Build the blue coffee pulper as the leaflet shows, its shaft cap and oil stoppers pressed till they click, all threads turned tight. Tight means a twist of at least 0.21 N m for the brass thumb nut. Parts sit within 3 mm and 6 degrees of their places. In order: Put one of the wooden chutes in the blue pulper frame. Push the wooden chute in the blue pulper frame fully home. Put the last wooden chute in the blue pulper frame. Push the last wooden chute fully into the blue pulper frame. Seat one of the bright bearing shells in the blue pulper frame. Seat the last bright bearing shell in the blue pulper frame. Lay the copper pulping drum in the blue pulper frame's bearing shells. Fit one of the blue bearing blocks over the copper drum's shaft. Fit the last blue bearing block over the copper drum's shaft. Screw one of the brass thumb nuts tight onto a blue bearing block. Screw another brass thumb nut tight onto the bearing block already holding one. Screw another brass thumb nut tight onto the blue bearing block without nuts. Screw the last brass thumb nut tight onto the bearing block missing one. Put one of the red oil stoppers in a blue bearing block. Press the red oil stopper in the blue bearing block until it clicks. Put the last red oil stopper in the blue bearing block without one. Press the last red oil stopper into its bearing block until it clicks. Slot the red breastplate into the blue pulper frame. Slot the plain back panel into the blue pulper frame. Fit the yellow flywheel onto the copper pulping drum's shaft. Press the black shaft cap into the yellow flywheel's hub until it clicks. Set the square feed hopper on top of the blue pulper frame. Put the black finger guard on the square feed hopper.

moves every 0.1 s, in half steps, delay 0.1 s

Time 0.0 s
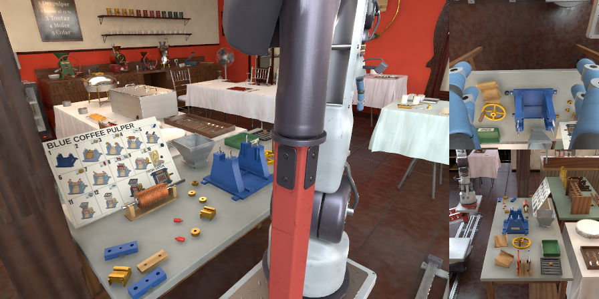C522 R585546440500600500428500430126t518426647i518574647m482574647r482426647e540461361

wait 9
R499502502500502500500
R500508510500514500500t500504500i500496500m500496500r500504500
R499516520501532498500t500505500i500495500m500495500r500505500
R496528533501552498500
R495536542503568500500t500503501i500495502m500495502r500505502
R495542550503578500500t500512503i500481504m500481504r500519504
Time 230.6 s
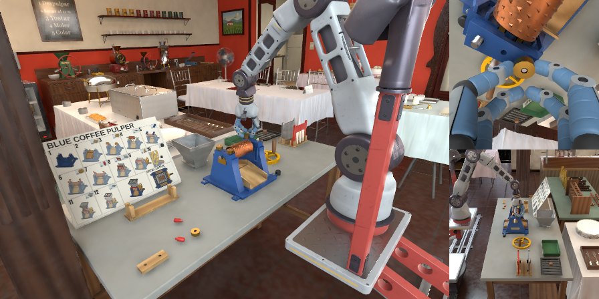C522 R522589524508597524404500529021t518482647i518519646m482510643r482491643e562472447

R511500493500626500500
R509500489501628498500i500491497m500500499
R507500488500628497500t500507498i500492498m500501500r500499500
R503500487498630499500t500506498i500493498m500503501r500498501
R500502487500630500500i500493498r500497501
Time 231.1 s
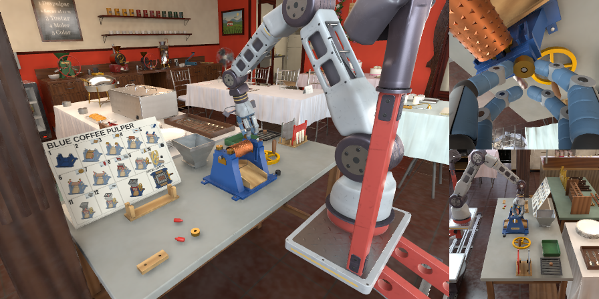C522 R524589521525597506479500598021t518482647i518519647m482511644r482490644e556477454

R497502487500630500500i500494498
R496500489500630500500
R493500489500630500500i500493498r500500499
R492500491500630500500t500508497i500492497m500499499r500502499
R489502494499630502500t500509497i500491497m500498499
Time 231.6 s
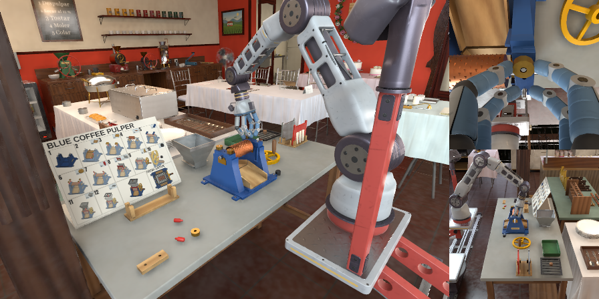C522 R523589517516597480578499562022t518481647i518519646m482514645r482488645e557481461

R490500497499630502500t500510497i500490497m500496499r500503499
R487500500500630500500t500511496i500488496m500495498r500505498
R487500503500630500500
R489500507500630500500t500510497i500490497m500499500r500501500
R491500508500628500500t501509497i500491497m500502501r500498501
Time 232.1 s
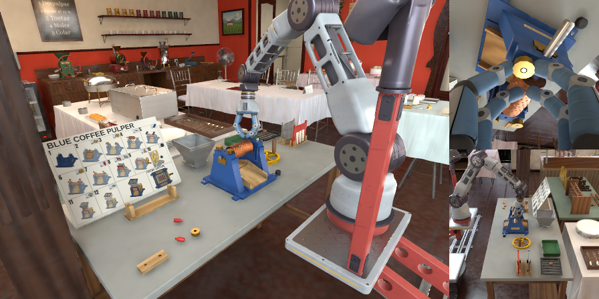C522 R519589517490597477590499457021t518481647i518518646m482509643r482492643e563479460

R495500506500594500500t501508497
R497500503499546502500t501507498i500492498m500503501r500497501
Rt500507498i500493498m500503501r500497501
hold
hold
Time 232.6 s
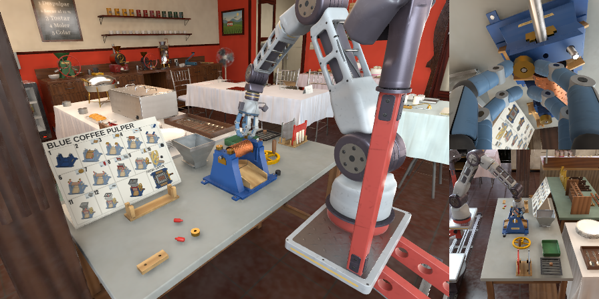C522 R517589518477597487547499412022t519481647i518519647m482512644r482490644e567476457

Rt500504498i500495498
R501500498500494500500t500501500i500499500m500499500r500501500
R504496495500452500500t500499500i500501500m500499500
R508492491500404500500m500501500r500499500
R509490492500378500500t500500499i500501500
R511490493500372500500t500499500i500501500m500502500r500498500
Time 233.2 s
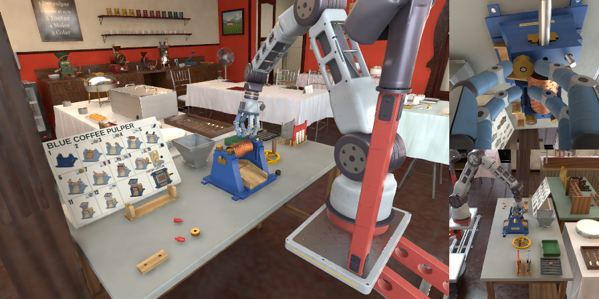C522 R518588517482597481572499430025t519479647i518520647m482512644r482489644e565477458

R513494497499372502500t500497500i500504500m500504500r500496500
R514496498499372502500t500496500m500507501r500492501
R513500503500372500500t500497500i500503500m500508502r500491502
R512500504500372500500t500500499m500507502r500492502
R511502509498372499500
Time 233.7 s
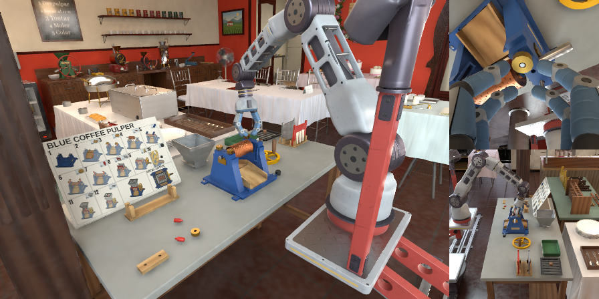C522 R522587516508597476594500533033t519475647i518524647m482519645r482482645e559480461

R510500510498372499500r500497501
R507500511500372500500m500502500
R504498511500372500500
R500498513500372500500r500499500
R497500513500372500500
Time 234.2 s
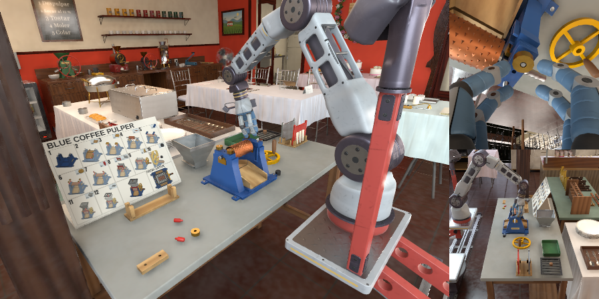C522 R525587520526597497512500599032t519476646i518524647m482523646r482477647e556478456

R494500513499372502500
R491500511499372502500
R490500510500376500500
R491500505500382500500
R490500502500390500500
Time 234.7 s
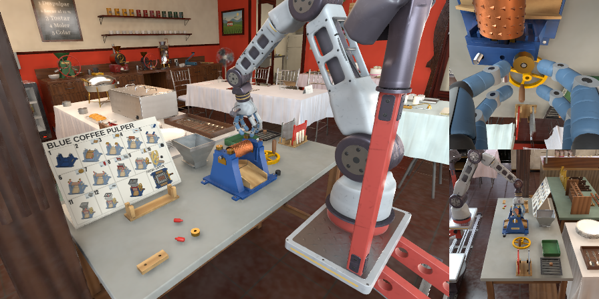C522 R523587523515597521417500556032t519476646i518524647m482524646r482476647e561473448

R490498502499398502500
R489500501499404502500
R490500500500408500500
R493500497500410500500
R494500495500412500500
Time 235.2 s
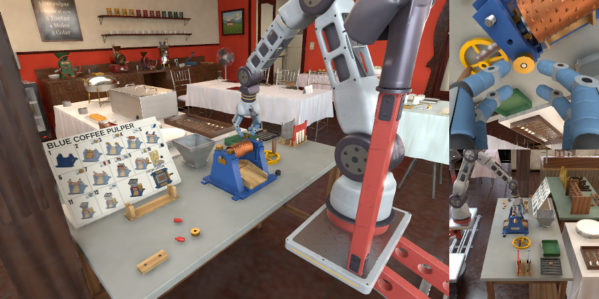C522 R520587524493597525404500472032t519476646i518524647m482524646r482476647e566471445

R492504494499412502500
R492506494500412500500
R495508493500408500500
R496508492500404500500
R498508490499402502500
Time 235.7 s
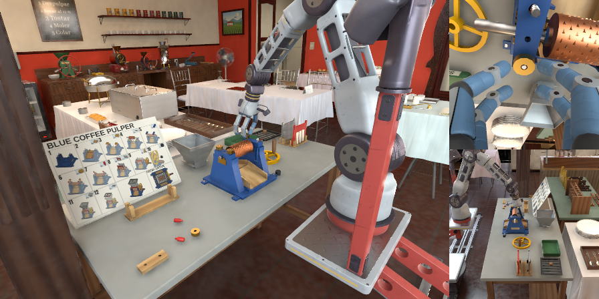C522 R518588522479597515444500417032t519476646i518524647m482524646r482476647e569471448

R498506493499428502500
hold
R498500499500492500500
hold
hold
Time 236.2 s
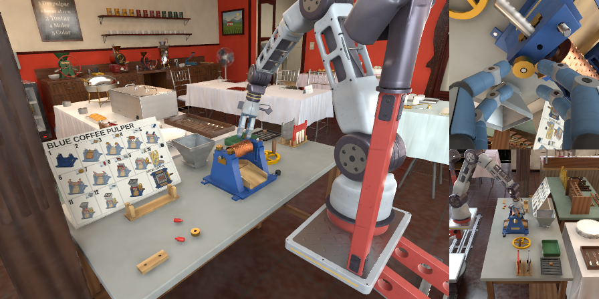C522 R517589520474597500497500400032t519476646i518524647m482524646r482476647e568473452

Rt500502500i500496500m500498500r500503500
Rt500505500i500494500m500495500r500505500
Rr500505500
R502500501500508500500t500504500i500495500m500496500r500505500
R502500504500540500500t500504499i500492498m500494499r500506498
R502500507501578498500t500514494i500477490m500480492r500520491
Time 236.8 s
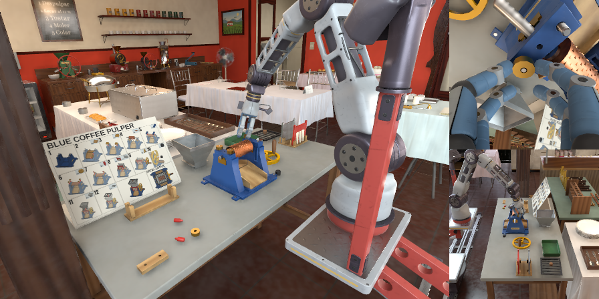C522 R517589520474597501493499400024t519480647i518520647m482519646r482482647e568473452

R502500510501594498500t500523489i500466482m500470484r500531484
R504500508500592500500t500521491i500469484m500476488r500524488
R507498508500588500500t500519493i500473488m500488495r500512495
R508498506501588498500t500516494i500475490m500491497r500509497
R508498506501588498500t500514495i500478491m500493498r500506498
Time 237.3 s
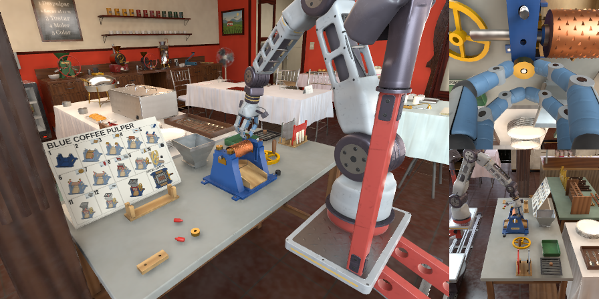C522 R518589523483597519426500433020t518482646i518518646m482506642r482495641e568471448

R508498506500588500500t500511496i500481493m500496499r500503499
R509498505500590500500t500508497i500485495m500501500r500499500
R509498502500592500500t500506498i500488496m500503501r500496501
R510500500501596498500t500504499i500491497m500505502r500495502
R511500499501602498500i500492498m500505502r500495503
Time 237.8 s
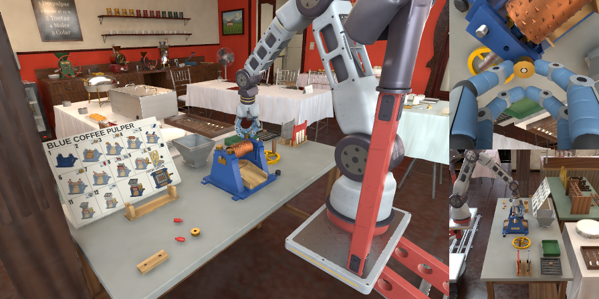C522 R521589524501597525400500504021t519482647i518519647m482509643r482493643e564472446

R513500497501610498500r500496502
R512500494500618500500
R512500492500624500500t500504498i500492497m500502500r500498500
R509500489500628500500t500504499i500493498
R506500487498628499500
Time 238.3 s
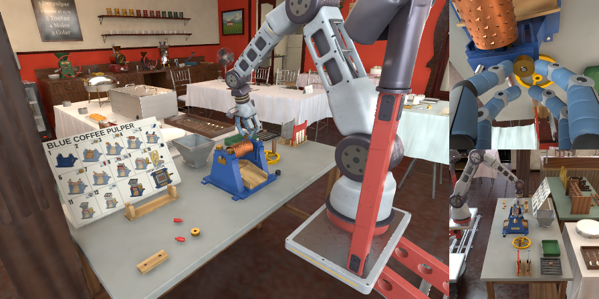C522 R524589522522597514448500585022t519481647i518519647m482513645r482488645e559475451

R504500485498628499500t500507498i500490497m500498499r500502499
R501500486498626499500t500509496i500487495m500494498r500506498
R498500486500626500500t500509497i500488496m500495499
R494500488500628500500r500504499
R492500488500628500500r500501500
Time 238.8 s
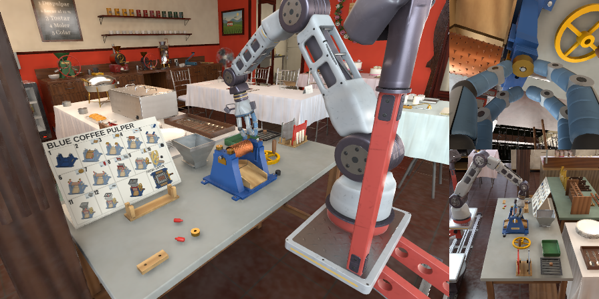C522 R524589519524597490542499591021t519481647i518518647m482510643r482491643e556480459

R489500491497628500500t500508497i500490496m500501500r500499500
R488500493499628502500t500507498i500492498m500502501r500497501
R487500497500628500500t500506498i500493498m500504501r500496501
R487498500500626500500
R487500503500620500500i500493498r500498501
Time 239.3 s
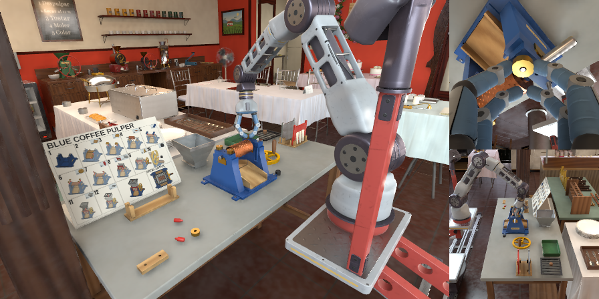C522 R521589516502597474600499504022t519480647i518518647m482510644r482490644e560480462

R493500502500584500500t500507498i500492498r500500501
R497500500500538500500t500509497i500490497m500498499r500502500
Rm500497499r500503499
Rt500508497i500491497m500498499r500502499
Ri500492498r500500499
Rt500504499i500496499r500499501
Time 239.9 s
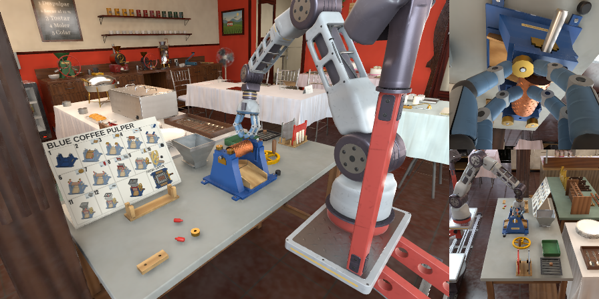C522 R519589517487597478585499448022t518480647i518518647m482510644r482491644e564478460

Rt500501500i500499500m500501500
R501498498500480500500t500499500i500501500r500499501
R505494497500438500500m500502501r500499500
R510490498499402502500t500499500i500501500m500502501
R511488499499386502500t500499500i500501500m500503501r500498500
R512490502500384500500t500495500i500505500m500505500r500495500
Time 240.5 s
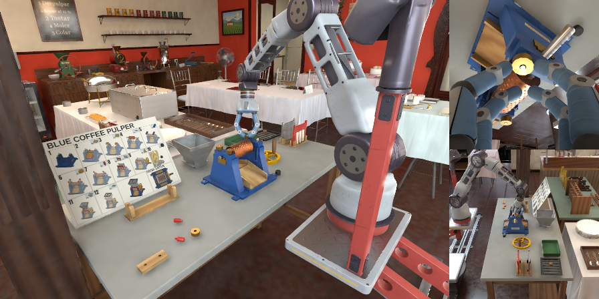C522 R521588516498597474600500492026t518478647i518520648m482512644r482489645e562479461

R510494503500384500500t500496499i500506499m500508501r500490501
R511500506500384500500t500498499i500504499m500509501r500490501
R512508507500384500500t500501500m500507502r500492502
R508510509500384500500r500495501
R506512512500384500500m500503501
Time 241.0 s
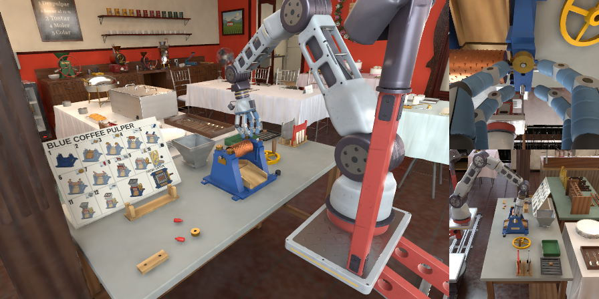C522 R524588518521597484560500580033t518475647i518524647m482522646r482478646e557480460

R502508510500404500500
R502504504498446499500
R500500500500482500500
hold
hold
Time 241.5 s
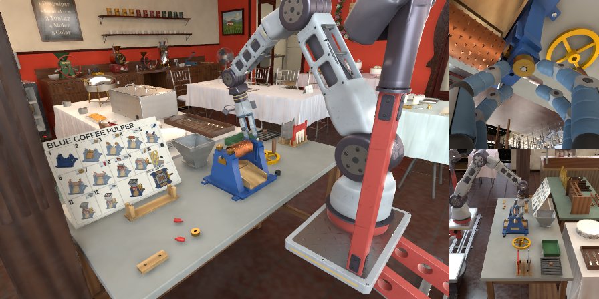C522 R525589520526597497510500600033t518476647i518524647m482524646r482477646e556479457

R499502502t501503499i500499500m500499500r500501500
R497502503t501506499i500495500m500495500r500504500
Rt500510499i500492500m500492500r500508500
Rt500505500i500489500m500490500r500510500
Rt500503499i500496499m500497499r500503499
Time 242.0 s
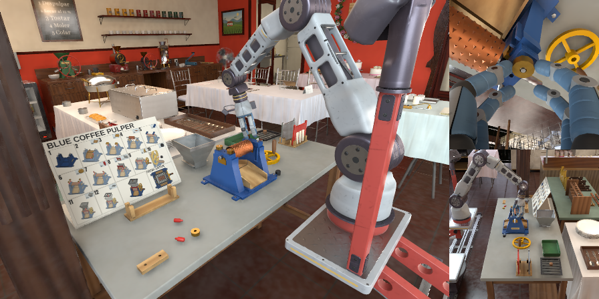C522 R524589520526597497510500599024t519480647i518520647m482519647r482481646e556479457

Rt500514494i500481491m500484492r500516492
Rt500525487i500467481m500471483r500528483
Rt500529484i500461476m500467479r500533479
Ri500462478m500477486r500523486
R500498500500504500500t500530484i500460476m500475485r500525485
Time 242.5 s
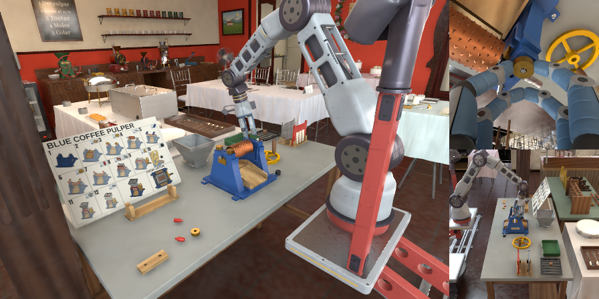C522 R524590520526597497510500599020t519482646i518518646m482505640r482495640e556479457

R501498498500516500500t500530485
R500498497500530500500
R500498497500538500500
R498498496500542500500t499527487i500463480m500478487r500522487
R498498496500542500500t500529485i500460476m500475484r500525484
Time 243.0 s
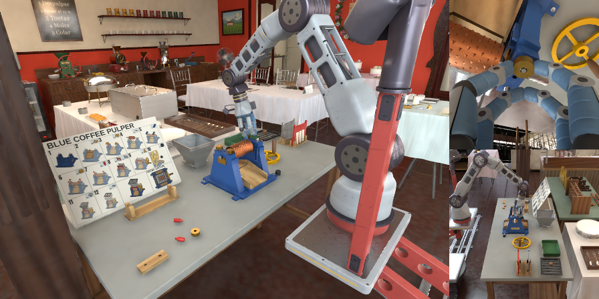C522 R524590519525597492530500595019t519482646i518518646m482505641r482495641e556480458

R497498497500542500500
R497498497500542500500
R497498497500540500500
R498498499500526500500
hold
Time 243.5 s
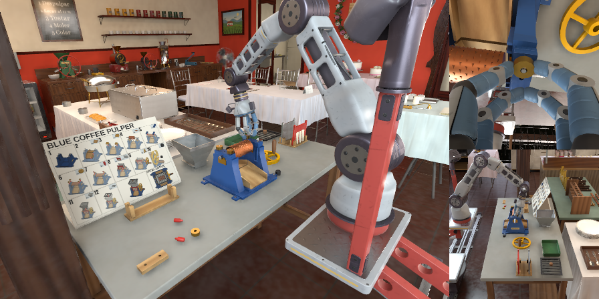C522 R524590518521596484559500581019t518483646i518518646m482505641r482495641e556481460

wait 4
R501496498
hold
hold
hold
R498496499500518500500
R497498497502534501500
